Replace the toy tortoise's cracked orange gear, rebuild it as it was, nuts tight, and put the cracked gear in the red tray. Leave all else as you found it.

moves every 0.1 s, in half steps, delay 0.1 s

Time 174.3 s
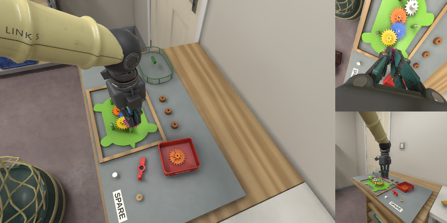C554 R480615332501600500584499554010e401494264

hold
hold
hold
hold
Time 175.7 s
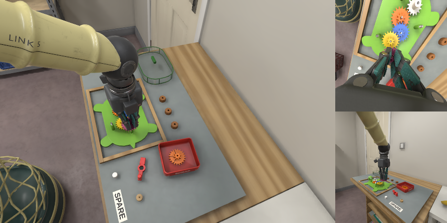C554 R477620332500600500586500551010e401495266

hold
R498498500
hold
R500502500
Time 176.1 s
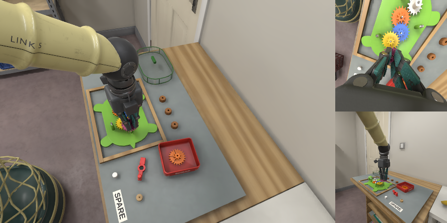C554 R477620332500600500586500551010e402495266

R500512500
R500522500
R500526502e514510503
R500522502
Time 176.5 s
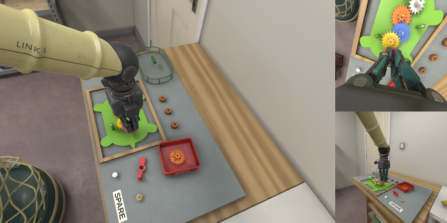C554 R478624332500600500586500550010e403496267

R500516500
R498512500
hold
R500502500
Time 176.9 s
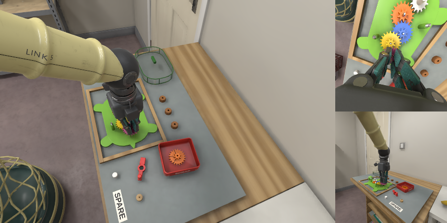C554 R477627332500600500586500550010e404497267

hold
hold
R500500500
R500500500500500500513
hold
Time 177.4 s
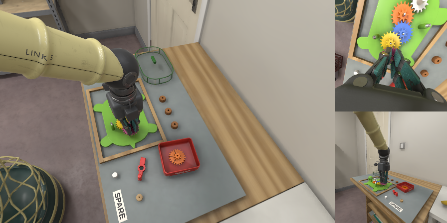C554 R477627332500600500586500550010e404497267

hold
hold
R500494500
R500472500
